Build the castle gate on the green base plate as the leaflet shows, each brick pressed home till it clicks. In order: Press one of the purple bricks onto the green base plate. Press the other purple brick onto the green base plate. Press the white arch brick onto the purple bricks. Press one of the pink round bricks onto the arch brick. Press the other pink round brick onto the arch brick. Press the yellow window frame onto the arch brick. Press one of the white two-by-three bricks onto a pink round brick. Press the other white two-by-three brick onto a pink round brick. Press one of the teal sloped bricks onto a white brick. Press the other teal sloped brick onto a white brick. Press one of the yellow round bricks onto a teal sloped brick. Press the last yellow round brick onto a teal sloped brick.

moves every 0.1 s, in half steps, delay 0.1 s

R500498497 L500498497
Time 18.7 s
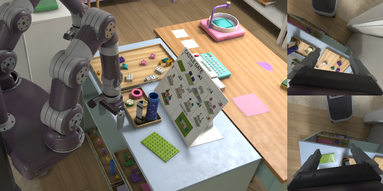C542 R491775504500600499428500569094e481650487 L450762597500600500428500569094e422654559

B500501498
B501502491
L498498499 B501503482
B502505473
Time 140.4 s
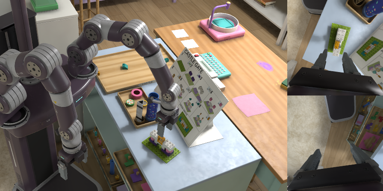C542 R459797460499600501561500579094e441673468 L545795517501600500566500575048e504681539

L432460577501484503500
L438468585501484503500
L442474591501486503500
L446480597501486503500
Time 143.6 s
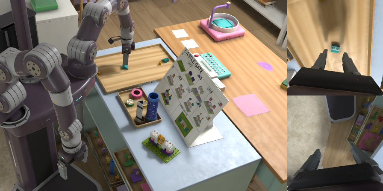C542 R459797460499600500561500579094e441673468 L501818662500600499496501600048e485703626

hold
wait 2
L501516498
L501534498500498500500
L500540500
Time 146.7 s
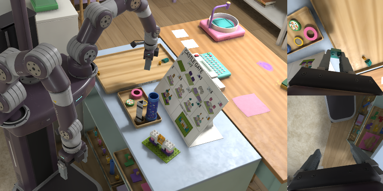C542 R459797460499600500561500579094e441673468 L535801627499600501519499598030e504687599

L560468409496514499500
L556468408496514499500
L551468406498516499500
L546470402498516499500
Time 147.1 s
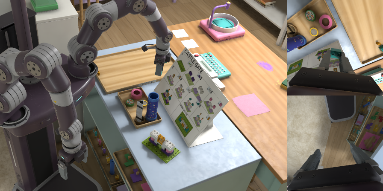C542 R459797460499600500561500579094e441673468 L548794608499600501529500596030e508683587

L540472400498514499500
L535474396498514499500
L528476393498516499500
L521478393498516499500
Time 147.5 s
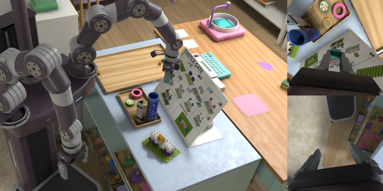C542 R459797460499600500561500579094e441673468 L557789586499600501540500592030e510680574

L518482391498516499500
L512484389498516499500
L506486389498516499500
L501492389498514499500
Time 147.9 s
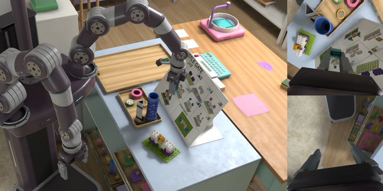C542 R459797460499600500561500579094e441673468 L561785562500600501551499586030e511679561

L498496388497514501500
L494502386497516501500
L491508388498516499500
L490518391498516499500
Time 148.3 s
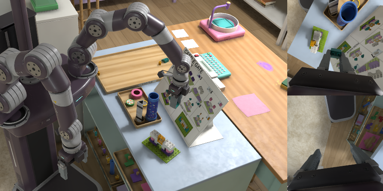C542 R459797460499600500561500579094e441673468 L560785538499600501560500580030e511681548

L489530393498516499500
L488548403498514499500
L489564417498510499500
L492570443496506499500
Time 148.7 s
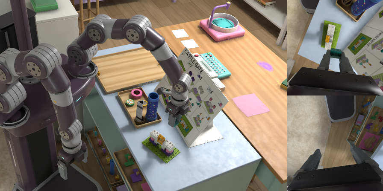C542 R459797460499600500561500579094e441673468 L558794517499600501568499573030e513690536

L494570470496504499500
L496558488498502499500
L499542497
L498528499
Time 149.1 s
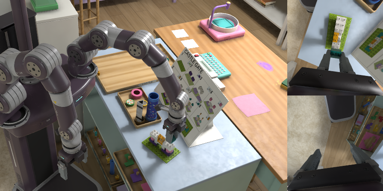C542 R459797460499600500561500579094e441673468 L557808511499600500570500571030e517699532

L498514499
L498504499
hold
hold
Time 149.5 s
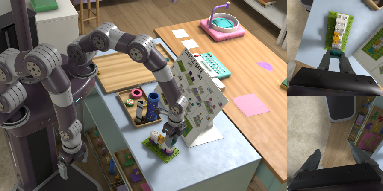C542 R459797460499600500561500579094e441673468 L557811510500600500570500571030e517700532

hold
hold
hold
L499498502
hold
L497498501
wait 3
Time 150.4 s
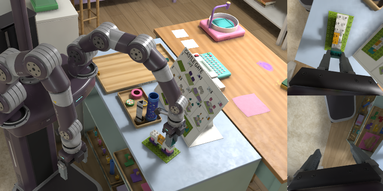C542 R459797460499600500561500579094e441673468 L557811511500600500570500571030e517700532

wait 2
L497502501
L499510502500502500500
L499514502
L500514500
L498512499
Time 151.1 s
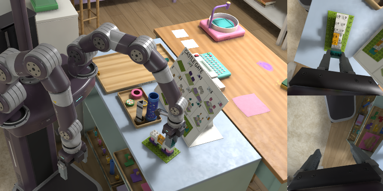C542 R459797460499600500561500579094e441673468 L558813511499600500571500571030e518702531

L498514499
L498516499
hold
L497514501
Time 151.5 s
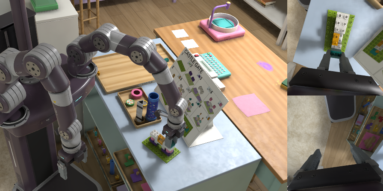C542 R459797460499600500561500579094e441673468 L558814511499600500571500571030e518703531

L497516501
hold
hold
L500500500
L498500499
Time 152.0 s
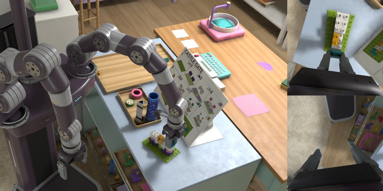C542 R459797460499600500561500579094e441673468 L558814511500600500571500571030e518703531

hold
L495500502500500500518
hold
hold
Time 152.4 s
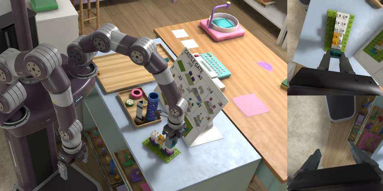C542 R459797460499600500561500579094e441673468 L557814511499600500571500571049e518703531

hold
hold
hold
L498476499
L499450504
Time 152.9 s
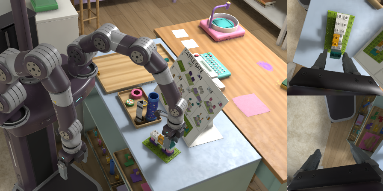C542 R459797460499600500561500579094e441673468 L557813511499600500571500571048e518702532

L497432518500496500500
L498426538500490500500
L499432566500484500500
L497442587500480500500
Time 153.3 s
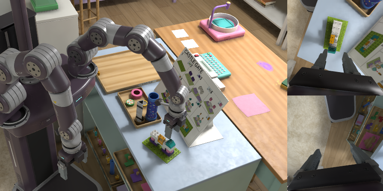C542 R459797460499600501561500579094e441673468 L558798519500600500566500575048e514689538

L495452597502476501500
L494460600502476501500
L493466602498476499500
L493468604497474497500
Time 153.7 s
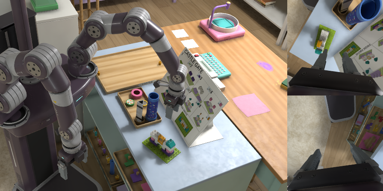C542 R459797460499600501561500579094e441673468 L557789540501600499551501586048e510680552

L492472606498474495500
L490476605500474494500
L489480607500474494500
L489482609498474493500
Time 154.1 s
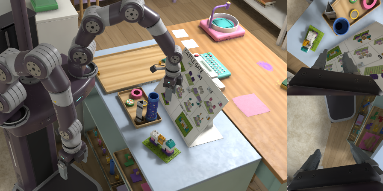C542 R459797460499600500561500579094e441673468 L555784563506600497534501594048e505674564

L487484608500474494500
L487488608501474492500
L487492608501474492500
L487494608501474492500
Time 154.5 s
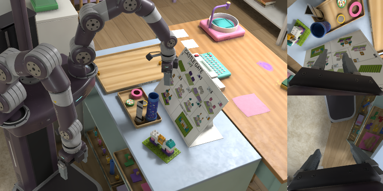C542 R459797460499600500561500579094e441673468 L553781586512599497515501599048e501672576

L489496609501474492500
L489500609503474493500
L489504609503472493500
L491506608503472493500
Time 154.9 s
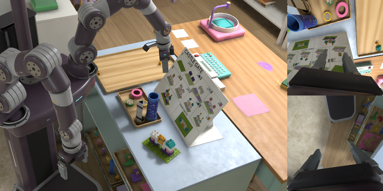C542 R459797460499600500561500579094e441673468 L551781610518598500495501600048e498674587

L494512607503474493500
L496516607503474493500
L500520607503474493500
L503524606505474491500
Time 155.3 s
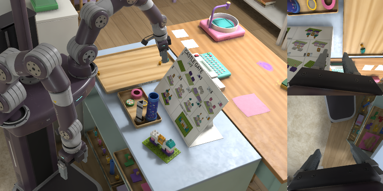C542 R459797460499600500561500579094e441673468 L551785633523597504476501597048e499680599

L504530602505474491500
L507534601505474493500
L511540600505476493500
L514546597505476493500
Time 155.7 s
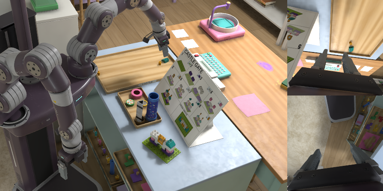C542 R459797460499600500561500579094e441673468 L553793655526596511459501591048e501692611

L516552592503476497500
L519558586503478499500
L518566582503480499500
L518568575503480499500
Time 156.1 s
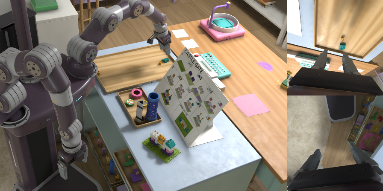C542 R459797460499600500561500579094e441673468 L557806674525596515444501583048e505712621

L514560559503484497500
L510548540503488497500
L505532526
L503520516503496499500
